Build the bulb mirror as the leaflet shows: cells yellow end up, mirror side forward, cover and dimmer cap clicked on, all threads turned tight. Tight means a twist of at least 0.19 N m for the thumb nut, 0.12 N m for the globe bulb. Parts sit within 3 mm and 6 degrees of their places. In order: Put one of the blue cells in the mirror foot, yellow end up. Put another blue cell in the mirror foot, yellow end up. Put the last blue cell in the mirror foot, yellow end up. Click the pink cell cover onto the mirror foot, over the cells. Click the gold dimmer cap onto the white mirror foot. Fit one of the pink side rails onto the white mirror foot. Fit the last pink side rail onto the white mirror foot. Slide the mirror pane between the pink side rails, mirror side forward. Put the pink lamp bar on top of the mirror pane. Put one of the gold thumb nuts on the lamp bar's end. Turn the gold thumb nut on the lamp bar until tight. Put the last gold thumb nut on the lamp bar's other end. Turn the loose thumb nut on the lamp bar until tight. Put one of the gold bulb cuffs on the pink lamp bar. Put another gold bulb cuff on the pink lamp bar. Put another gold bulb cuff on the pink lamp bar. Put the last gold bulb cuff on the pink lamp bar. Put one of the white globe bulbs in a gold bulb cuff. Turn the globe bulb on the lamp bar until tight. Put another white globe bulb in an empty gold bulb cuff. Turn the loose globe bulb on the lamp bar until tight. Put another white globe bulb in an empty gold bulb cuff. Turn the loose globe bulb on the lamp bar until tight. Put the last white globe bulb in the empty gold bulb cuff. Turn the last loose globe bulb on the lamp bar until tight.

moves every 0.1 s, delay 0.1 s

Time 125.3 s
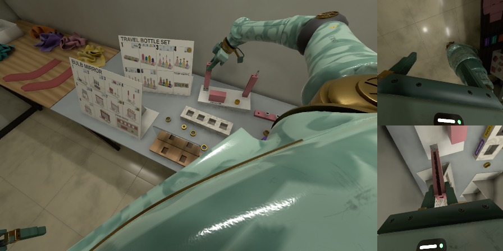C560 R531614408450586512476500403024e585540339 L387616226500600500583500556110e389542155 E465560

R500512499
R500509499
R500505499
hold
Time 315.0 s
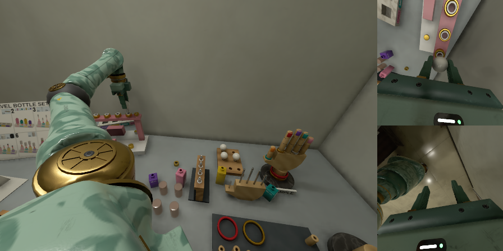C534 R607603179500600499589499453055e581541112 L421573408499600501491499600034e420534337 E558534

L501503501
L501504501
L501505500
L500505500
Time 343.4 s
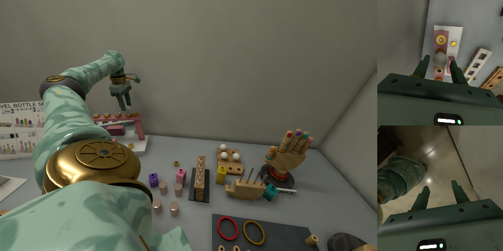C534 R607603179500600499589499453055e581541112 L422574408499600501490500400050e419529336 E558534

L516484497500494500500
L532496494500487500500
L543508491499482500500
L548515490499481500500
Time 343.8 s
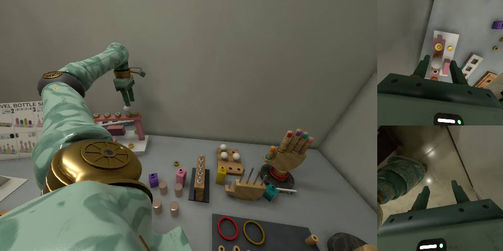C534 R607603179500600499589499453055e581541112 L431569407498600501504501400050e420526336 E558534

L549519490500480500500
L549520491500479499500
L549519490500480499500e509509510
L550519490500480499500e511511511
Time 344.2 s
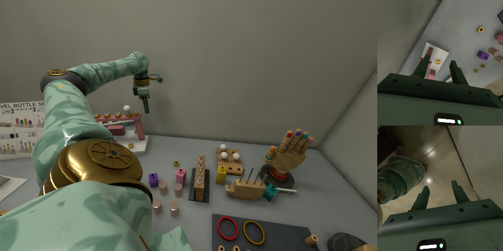C534 R607603179500600499589499453055e581541112 L452577403498600500533501406050e421525337 E558534

L551519491500480499500
L550519491500480499500
L550518490500479499500
L549518490500480499500
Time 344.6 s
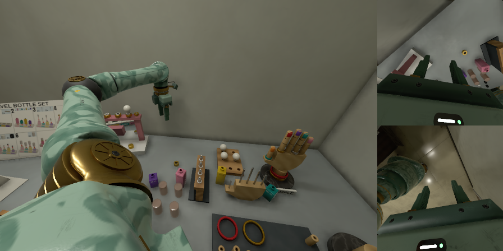C534 R607603179500600499589499453055e581541112 L474585399498600500560501420050e427531342 E558534

L549519491500480499500
L549518491500480499500
L549518491500480499500
L549518491500480500500
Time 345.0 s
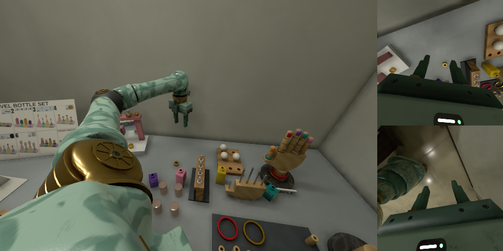C534 R607603179500600499589499453055e581541112 L496593394499600500581500442050e438542349 E558534

L550518490500479500500
L550518490500479500500
L549518491500480499500
L548519491501480499500
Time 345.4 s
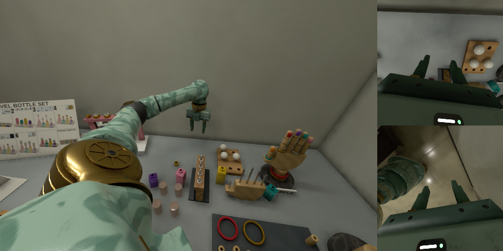C534 R607603179500600499589499453055e580541112 L517602390499600499595501470050e455554353 E558534

L549519491501480500500
L549518491501480500500
L545516492501482499500
L540515493500484499500
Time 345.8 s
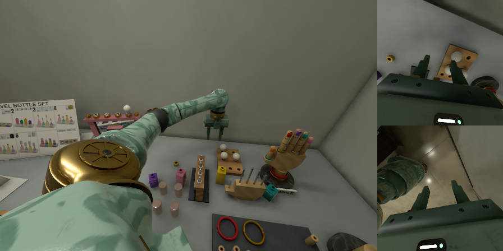C534 R607603179500600499589499453055e580541112 L539610386499600500600501499050e474560352 E558534

L529511494500487499500
L519507496501491499500
L509504499
L502501500
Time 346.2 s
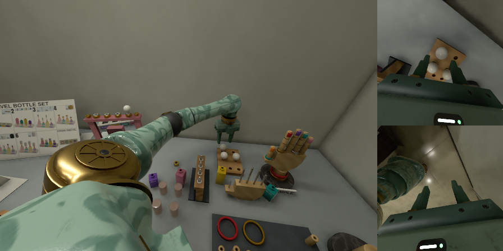C534 R607603179500600499589499453055e580541112 L550614384500600500599500516050e486563350 E558534

hold
L499499500500500500500
hold
hold
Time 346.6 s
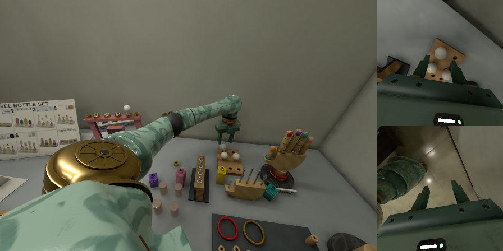C534 R607603179500600499589499453055e580541112 L550614384500600500599500516050e487563350 E558534

hold
hold
hold
L499500500
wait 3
L499506502
L499513503
L500516503
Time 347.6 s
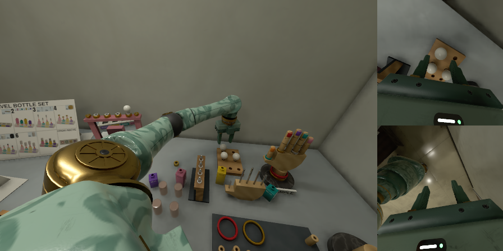C534 R607603179500600499589499453055e580541112 L550616384500600500599500516050e487563350 E558534

L500516502
L500516500
L500515499
L499513500
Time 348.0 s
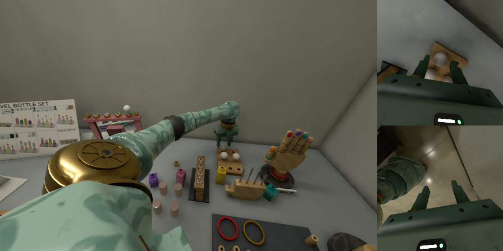C534 R607603179500600499589499453055e580541112 L550623385500600500599500516050e489566348 E558534

L499511500
L500506500
hold
hold
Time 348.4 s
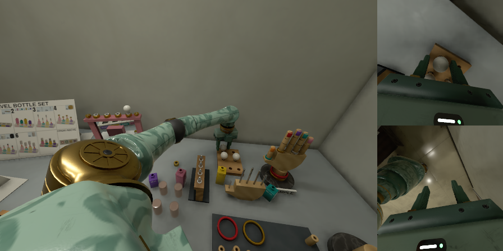C534 R607603179500600499589499453055e580541112 L550628385500600500599500516050e489568347 E558534

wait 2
L500499500500500500460
L500499500500500500460
L500499500500500499461
hold
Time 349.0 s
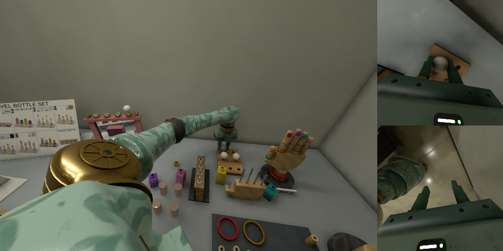C534 R607603179500600499589499453055e580541112 L550628385500600500599500516034e489568347 E558534

L499500500500500500500
hold
L500495499
L500486499
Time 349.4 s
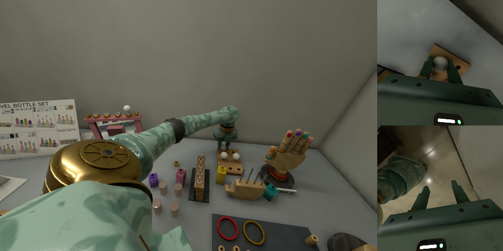C534 R607603179500600499589499453055e580541112 L550628385500600500599500516034e489568347 E558534

L496476501500499500500
L490468502500497500500
L479468503499493500500
L463473505499489500500
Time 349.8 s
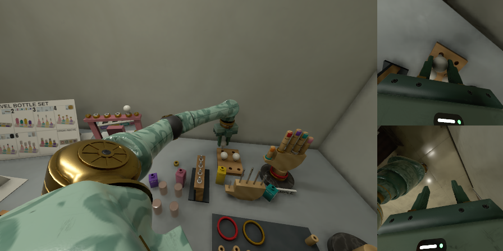C534 R607603179500600499589500453055e580541112 L548618386500600500598499518034e485564349 E558534

L453476507499485501500
L450478507499484501500
L450478507499484500500
L450478507499484500500
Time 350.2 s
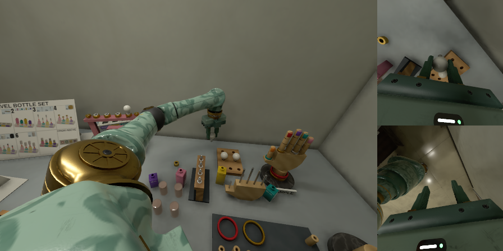C534 R607603179500600499589500453055e581541112 L531607388500600500593500537034e468558353 E558534

L449478507499484501500
L449478508499484501500
L450478507498484500500
L450478507499483500500
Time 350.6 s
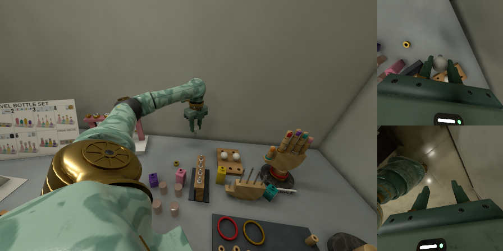C534 R607603179500600499589500453055e581541112 L509598392500600500581500558034e449549352 E558534

L450478508499483500500
L450478508499484501500
L450477507499484501500
L450478507500484500500
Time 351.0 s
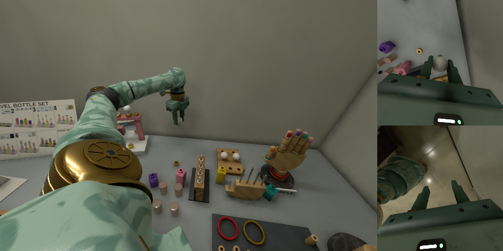C534 R607603179500600499589500453055e581541112 L488588395500600499565500576034e434538347 E558534

L450478507500484500500
L450477508499484501500
L451478508499484501500e486488488
L451478508500484500500e486489487
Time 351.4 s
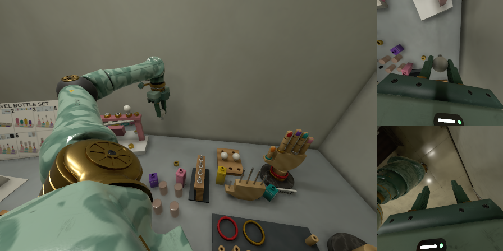C534 R607603179500600499589499453055e581541112 L466578399501600499544501590034e425529340 E558534

L451478507500484500500e489489489
L451478507500485501500e493490492
L451478507500485501500e496490495
L451478507500484501500e499492498
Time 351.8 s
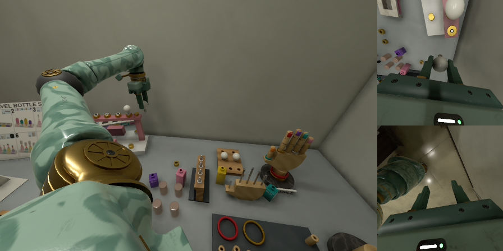C534 R607603179500600499589499453055e581541112 L445569402501600499522501598034e420524336 E558534

L451478508500483501500
L450479508500481501500
L452487508500480501500
L455501508500478501500
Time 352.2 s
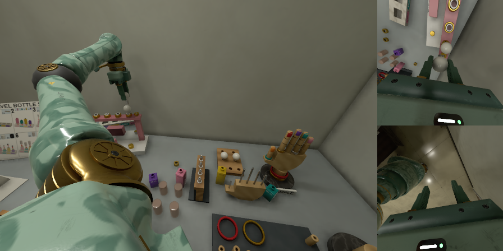C534 R607603179500600499589499453055e581541112 L423559405502600498496502600034e421521336 E558534

L464519506500479501500
L479534503500483502500
L491535502500487501500
L498527501500492501500
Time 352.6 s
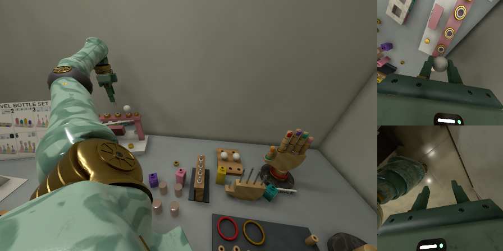C534 R607603179500600499589500453055e581541112 L408566407501600498466502594034e424525339 E558534

L500516500500496500500
L501506500500498500500
L500501500
hold
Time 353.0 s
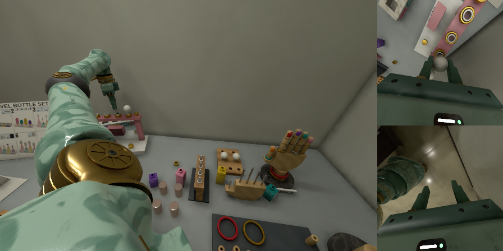C534 R607603179500600499589499453055e581541112 L408574408501600498458502591034e422527338 E558534

hold
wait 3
L501501499
L501502498
L500503498
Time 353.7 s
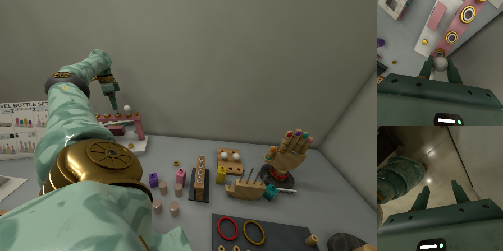C534 R607603179500600499589499453055e581541112 L408574407501600498458502591034e422527338 E558534

L500505499
L500506500
L500505500
L500505500
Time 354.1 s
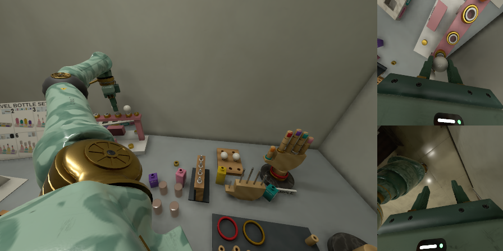C534 R607603179500600499589499453055e581541112 L408577407501600498458502591034e421527337 E558534

L500505499
L500504499
L500501501500500500500
L500501501500500500500
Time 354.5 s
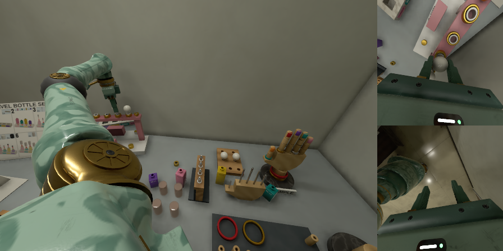C534 R607603179500600499589500453055e580541112 L408577407501600499458501591034e420527337 E558534

hold
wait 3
L500501500500501500500
L500501500500512500500
L500501500500526499500
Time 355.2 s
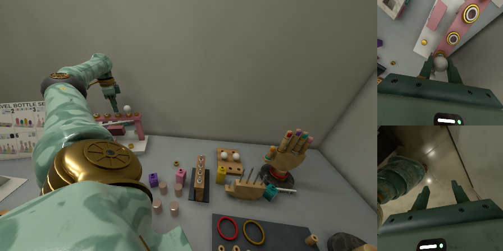C534 R607603179500600499589499453055e580541112 L408577407501600499459501591034e420527337 E558534

L500500500500540499500
L500500500500550499500
L500500500501554499500
L500500500501554499500
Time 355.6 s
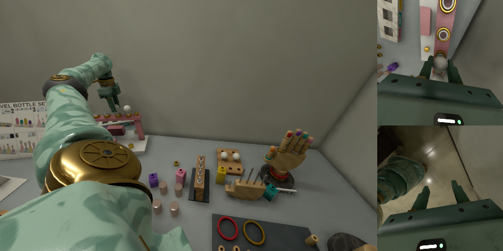C534 R607603179500600499589499453055e581541112 L408577407501600498513502599034e421529337 E558534

L500500500501554499500
L500500500502555499500
L500500501501555498500
L500500501501554498500
